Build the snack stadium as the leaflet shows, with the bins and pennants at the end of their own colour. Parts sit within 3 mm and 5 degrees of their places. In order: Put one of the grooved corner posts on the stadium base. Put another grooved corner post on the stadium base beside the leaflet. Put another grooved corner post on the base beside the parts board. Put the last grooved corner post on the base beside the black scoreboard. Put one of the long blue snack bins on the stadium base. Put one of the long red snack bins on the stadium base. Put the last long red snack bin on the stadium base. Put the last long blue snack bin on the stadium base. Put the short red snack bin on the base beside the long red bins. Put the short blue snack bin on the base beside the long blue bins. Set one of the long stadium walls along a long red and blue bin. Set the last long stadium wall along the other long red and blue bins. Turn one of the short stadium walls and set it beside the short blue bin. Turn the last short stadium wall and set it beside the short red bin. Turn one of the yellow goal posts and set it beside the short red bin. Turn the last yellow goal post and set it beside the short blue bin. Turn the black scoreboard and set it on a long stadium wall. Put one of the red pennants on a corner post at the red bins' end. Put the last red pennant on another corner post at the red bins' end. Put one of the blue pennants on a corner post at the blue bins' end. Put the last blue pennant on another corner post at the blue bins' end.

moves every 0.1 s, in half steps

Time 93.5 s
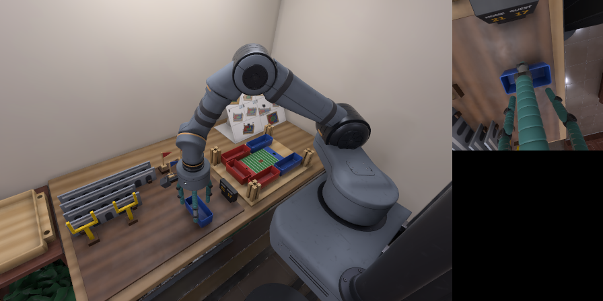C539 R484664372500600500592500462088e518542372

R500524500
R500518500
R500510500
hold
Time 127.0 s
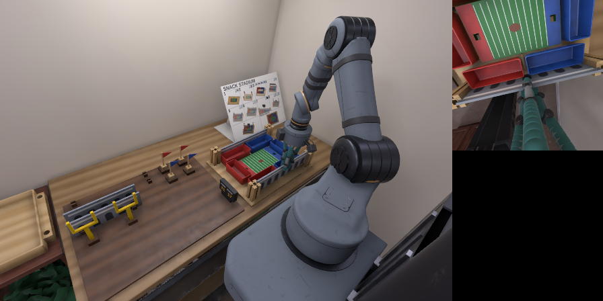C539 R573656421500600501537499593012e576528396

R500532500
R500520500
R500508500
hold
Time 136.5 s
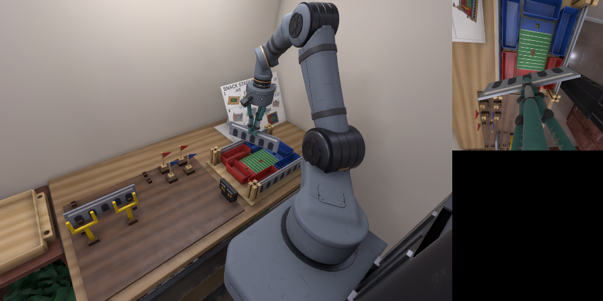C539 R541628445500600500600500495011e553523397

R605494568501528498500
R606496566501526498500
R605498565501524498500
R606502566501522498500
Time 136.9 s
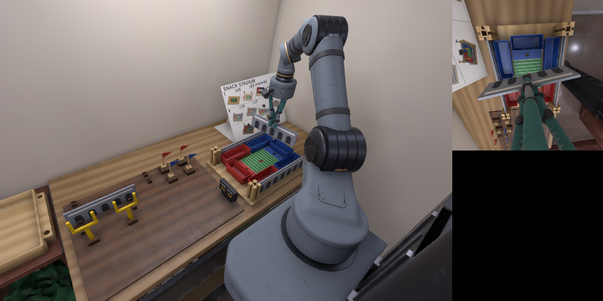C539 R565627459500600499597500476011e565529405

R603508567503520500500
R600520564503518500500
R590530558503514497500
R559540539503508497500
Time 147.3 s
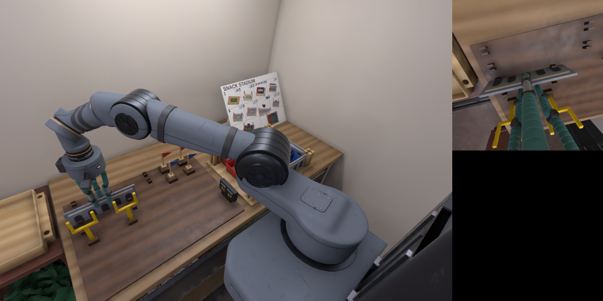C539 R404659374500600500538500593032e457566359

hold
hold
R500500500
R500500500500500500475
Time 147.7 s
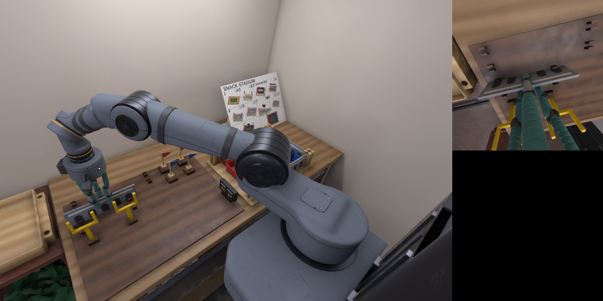C539 R404660374500600500538500593032e457566359

hold
hold
hold
hold
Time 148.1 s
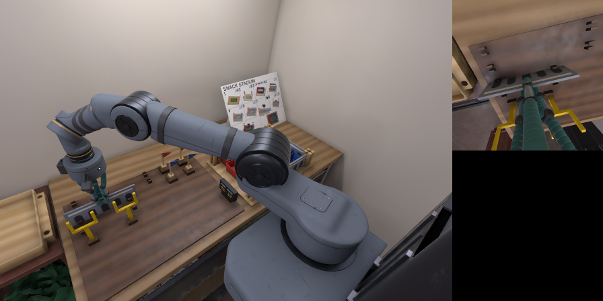C539 R404660374500600500538500593012e457566359

hold
hold
hold
R500484500
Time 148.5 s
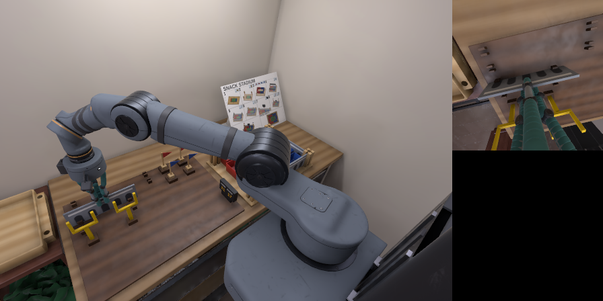C539 R404660374500600500538500593012e457566359

R503466500
R512450505500502500500
R528442510500506500500
R559444524500516500500e552432526
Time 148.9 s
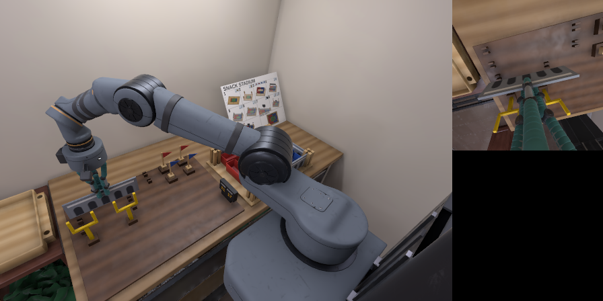C539 R406651375499600500540500592012e460557360

R591450535498526499500
R610456543498534499500
R616464546497540497500
R614470544498544496500
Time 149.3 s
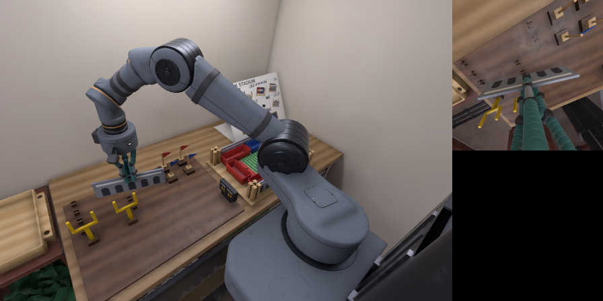C539 R428641383499600500561500580012e478540367

R613474543498548496500
R614476544500552497500
R616476546500554497500
R616476546498554499500
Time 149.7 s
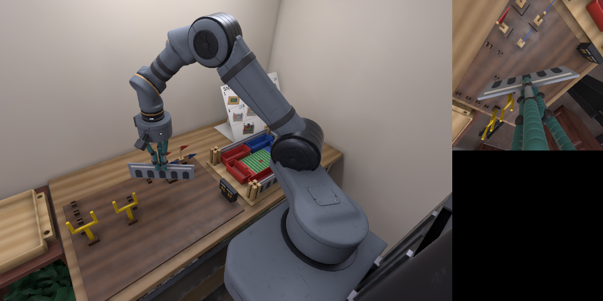C539 R456635394499600500588500547011e497528373

R614478544498556499500
R614480544500556497500e585472520
R614480544500554497500
R616482546500552497500
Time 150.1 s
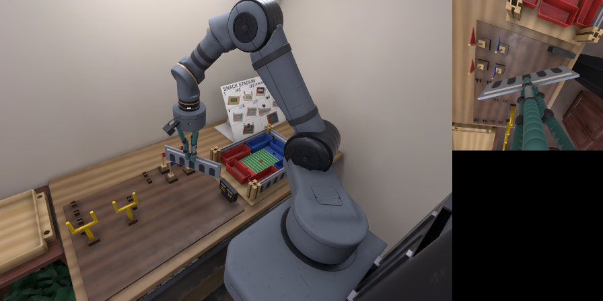C539 R482631404499600501600501507011e517521377

R616484546498550499500
R614490544498546499500
R614494544500540497500
R612506545500534497500
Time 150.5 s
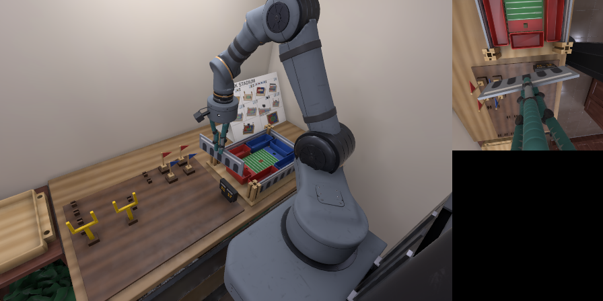C539 R507629414500600500596500474011e534517381

R600520540500528497500
R565534526501518498500
R529540512
R506528502
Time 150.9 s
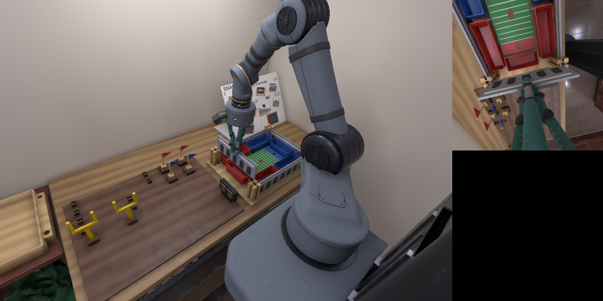C539 R519636419500600500593500463011e541519386

R498508499500500500500
R500498500
hold
R500500500
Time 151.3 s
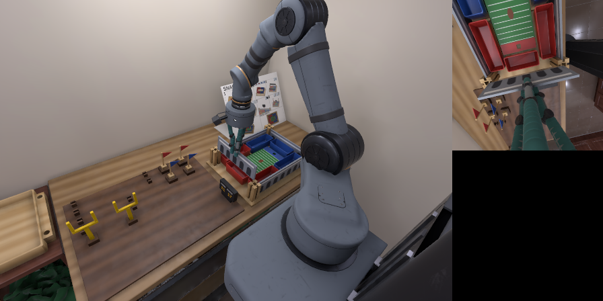C539 R519636419500600500593500463011e541519387

R497504500
R496508499503500500500
R497510500
R498510499
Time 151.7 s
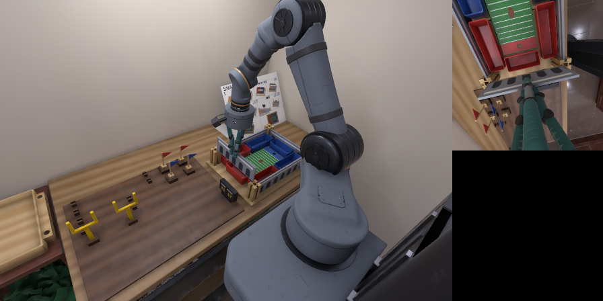C539 R519638419500600501593500463011e540520387

R500512500
R500512500
R500510500
R500510500
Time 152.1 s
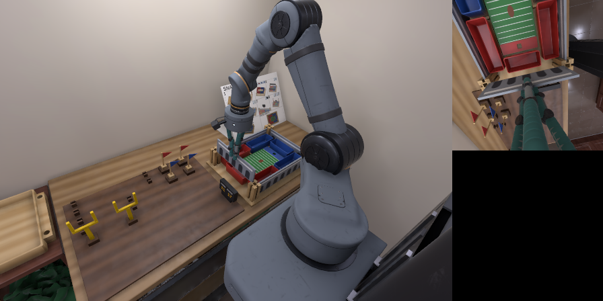C539 R518641419500600501593500463011e540521388

R501510498
R501510498
R500506500
hold
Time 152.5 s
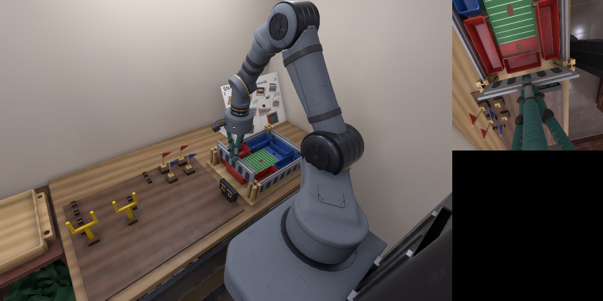C539 R519643418500600501593500463011e539522389

hold
hold
R500518500
R500538500
R500548500
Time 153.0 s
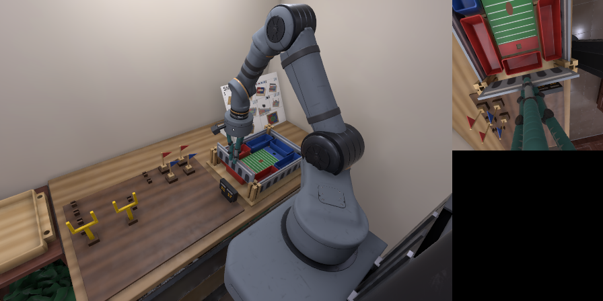C539 R519647418500600501593500463011e537524391

R500546500e489534519
R500544500e490534518
R502540501e489530519
R502532501e493524515
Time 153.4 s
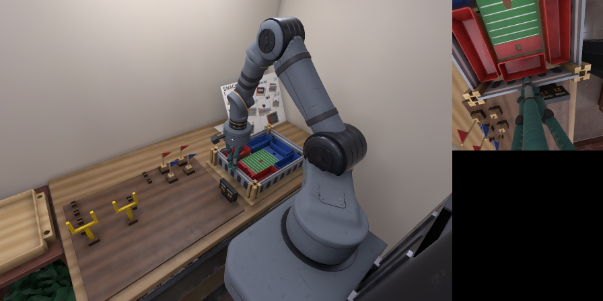C539 R519657419500600501593500463011e535531396

R500520500
R500508500
R501502498
hold
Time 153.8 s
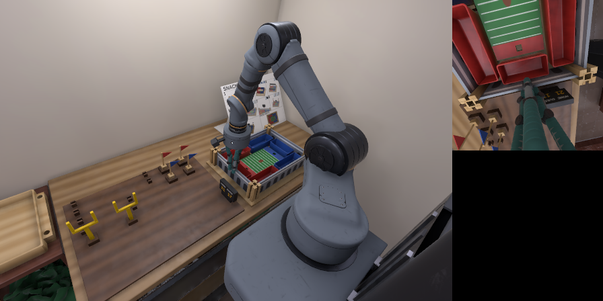C539 R518659419500600501593500463011e534533397

hold
R500500500
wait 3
R500500500500500500515
hold
hold
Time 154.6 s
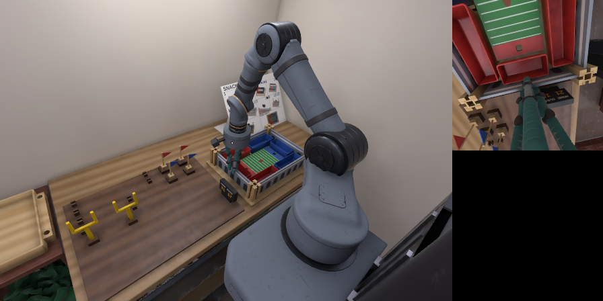C539 R518659419500600501593500463019e534533397

hold
hold
hold
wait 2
R497476497
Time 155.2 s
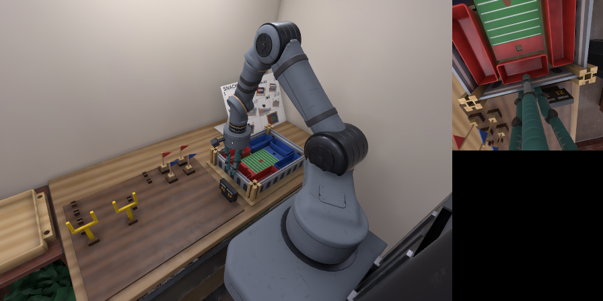C539 R518659419500600501593500463027e534533397

R488450492500496500500
R460436476500490500500
R428436458498482499500
R405450445500474497500
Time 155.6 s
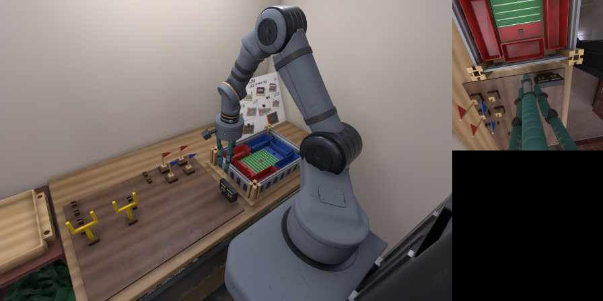C539 R508645412500600501596501472027e532525388

R396464441498468499540
R393472438498462499540
R393476438500458500540
R391478437499456502540
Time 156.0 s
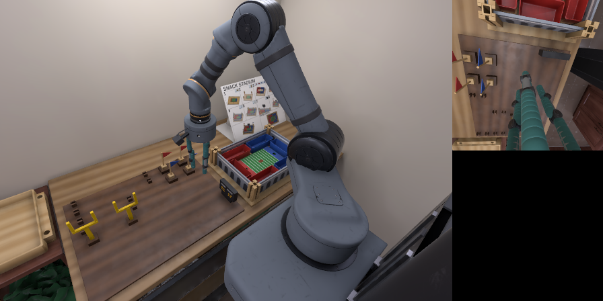C539 R484639399500600502600500501047e519522378

R391480437497454500540
R391484437497452500540
R391484439499450502538
R393484438499450502500
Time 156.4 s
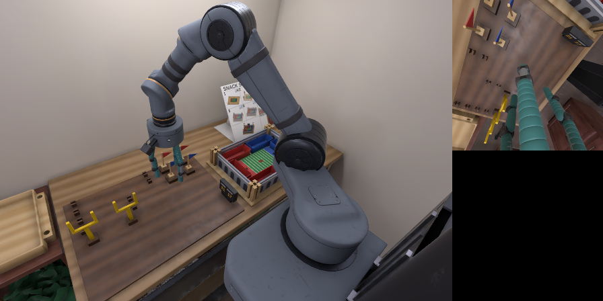C539 R460635385500600500593500538082e504523370

R393486438499450502500
R393488438500450500500
R391488439502452501500
R391490437500454503500
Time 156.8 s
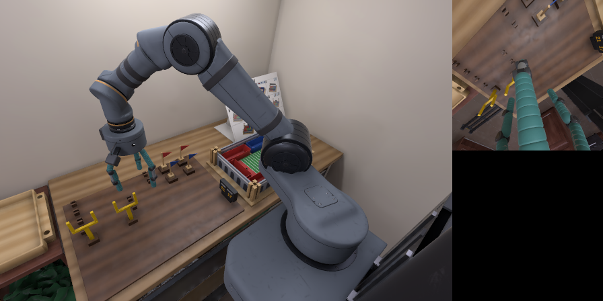C539 R437632372501600501572499569098e488528362

R391490437499456502500
R391492437499458502500
R390498438500462503500
R394506439500468503500
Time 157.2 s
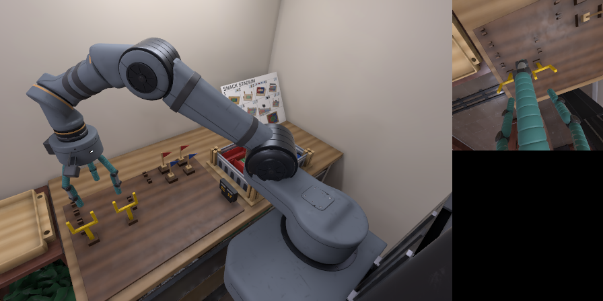C539 R413631358501600500548500588098e470537352

R403514444502474501500
R433528462502484501500
R466536482500492503500
R488524498
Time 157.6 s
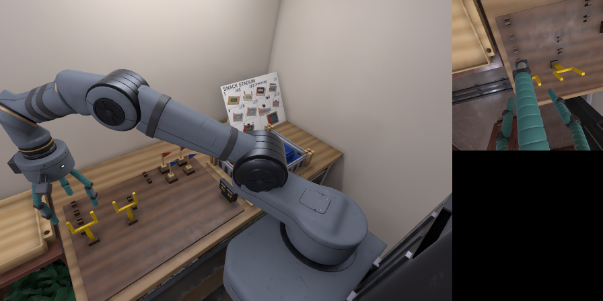C539 R401637350501600500538500593098e457549344

hold
R500500503
hold
R500504500
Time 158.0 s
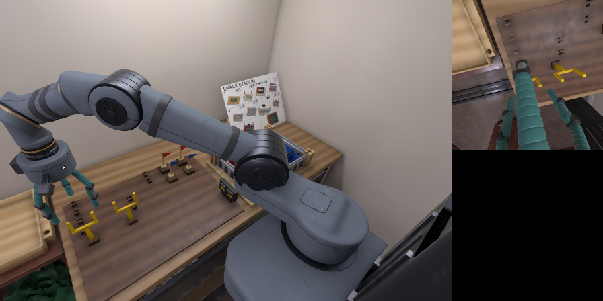C539 R400637351500600500538500592098e457550345

R499524502
R500544500
R498552499e496534505
R498546499
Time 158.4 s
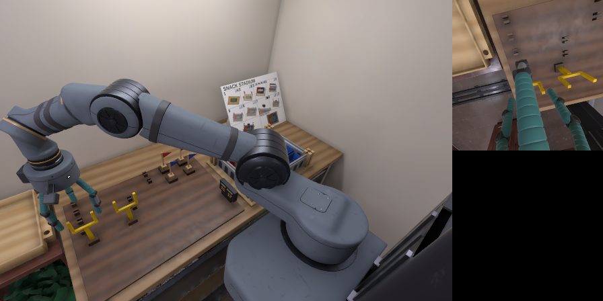C539 R400646351500600500538500592098e456554345

R502536501
R500524500
R500512500
hold
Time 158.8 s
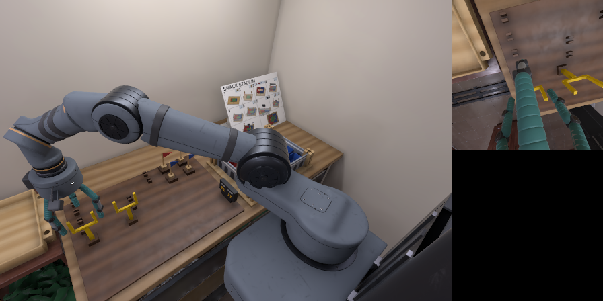C539 R400651351500600500538500592098e455558345

hold
R500500500500500500479
R500500500
hold
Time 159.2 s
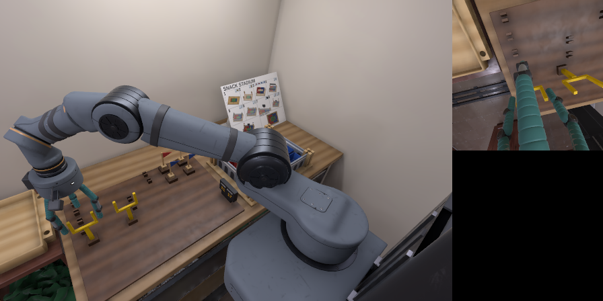C539 R400651351500600500538500592087e455558345

hold
hold
hold
hold
R500500500500500500494
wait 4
R500484500
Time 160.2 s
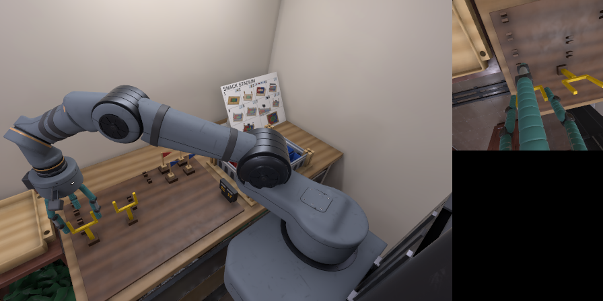C539 R400651351500600500538500592081e456558345

R500464500
R502444501
R503428503
R514406509
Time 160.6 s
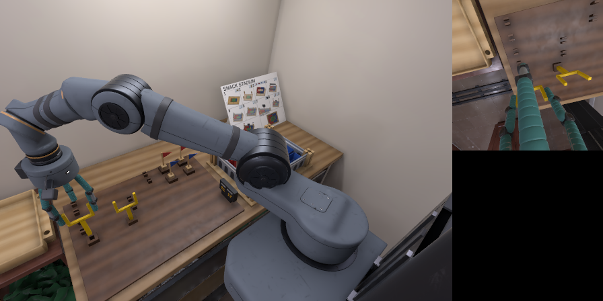C539 R401639351499600500538500592081e457551345

R527392515501504498500
R552398531500512497500
R575414545500516497500
R593438558498522499500
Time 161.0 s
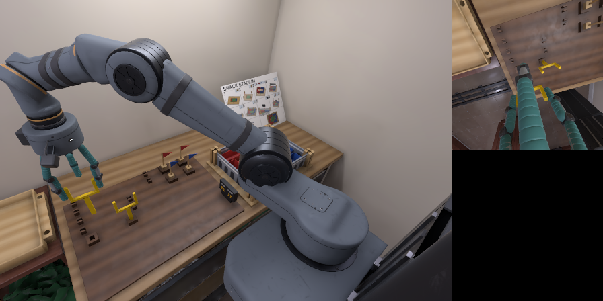C539 R411618357499600500545500589081e469535349

R603460564498528499500
R609478566500532497500
R609488566498534496500
R609496566498538496500
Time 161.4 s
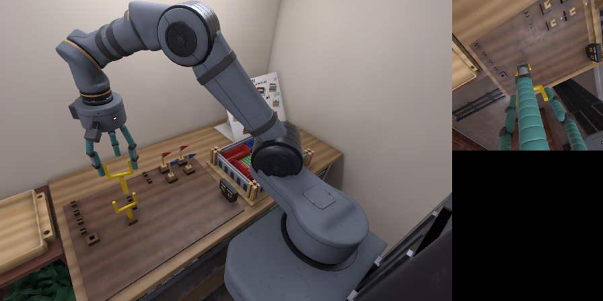C539 R431612369499600500561500579081e489522358

R611504567500540497500
R611508567500540497500e584478537
R611510567498542499500
R611512567498544499500
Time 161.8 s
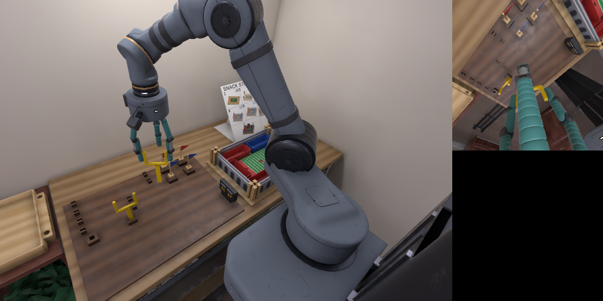C539 R458613386499600500584500554081e508516366

R608514565498544499500
R606516564500542497500
R608518565501542498500
R608518568501542498500
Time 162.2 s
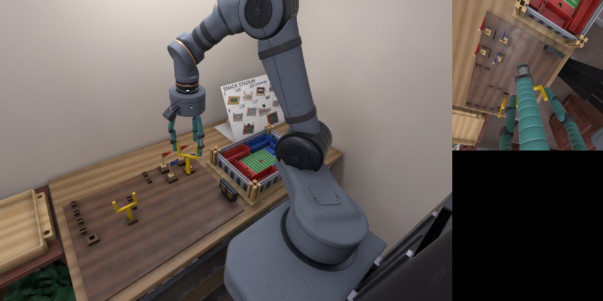C539 R481617400499600500597501523081e523513372

R606520566500542500500
R605522565500540500500
R605524565501538498500
R606526566501536498500
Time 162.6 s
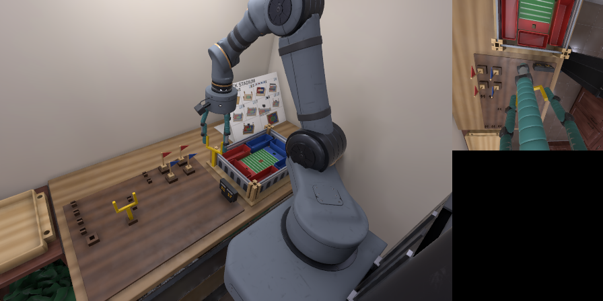C539 R505622415499600499600501493081e536513379

R605528565501532498500
R605534562501530498500
R602540563501526498500
R593552558501520498500
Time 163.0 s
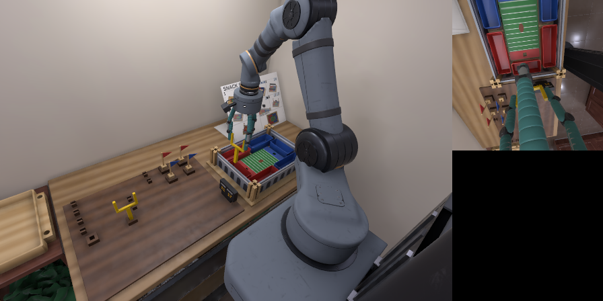C539 R528629428499600499595500470081e546517389

R576564549501516498500
R546564529503510500500e525540542
R517554511
R503530503503500500500
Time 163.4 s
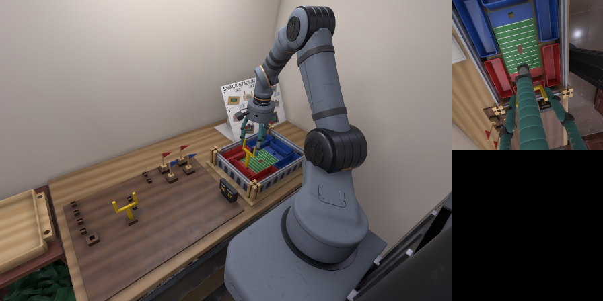C539 R539642436500600499593500463081e552525399

R498508499
hold
hold
hold
